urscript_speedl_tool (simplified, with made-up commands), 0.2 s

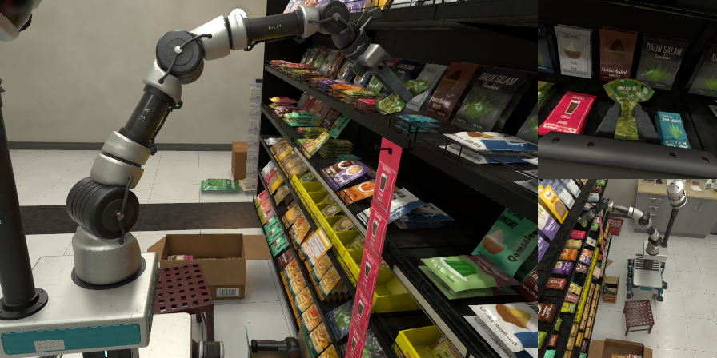R 349 124 989, 77 62 14, 18 0 -98, 33. Camera 1311, 2 35 94, 100 -6 0

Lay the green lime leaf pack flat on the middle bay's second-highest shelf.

speedl(in_tool([-0.039, 0.000, 0.069, 0.01, -0.14, 0.03]), a=5)
rq_move(191)
